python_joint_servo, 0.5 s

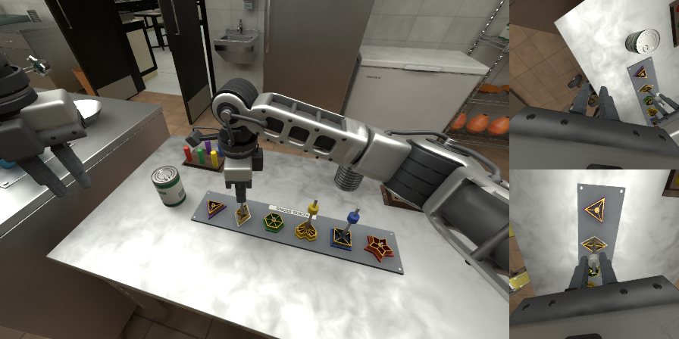R joints 75 4 -74 85 -107 103 163, 421 49 104, 0 0 -100, 100 7 0, 21. L joints 131 73 -109 127 111 -99 90, 315 285 233, 0 0 -100, 59 -81 0, 20. Torso joints 256. Base. Head 3 43. Camera 123 4 452, 73 4 -68, 5 -100 0
right.servo_j([1.307, 0.064, -1.297, 1.479, -1.862, 1.790, 2.842])
right.gripper.move(0.021)
left.servo_j([2.281, 1.281, -1.908, 2.222, 1.938, -1.729, 1.571])
left.gripper.move(0.020)
torso.move(0.256)
base.move(0.000, 0.000, 0.000)
head.move(0.051, 0.749)

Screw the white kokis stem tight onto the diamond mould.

right.servo_j([1.370, 0.078, -1.381, 1.476, -1.787, 1.722, 1.776])
right.gripper.move(0.027)
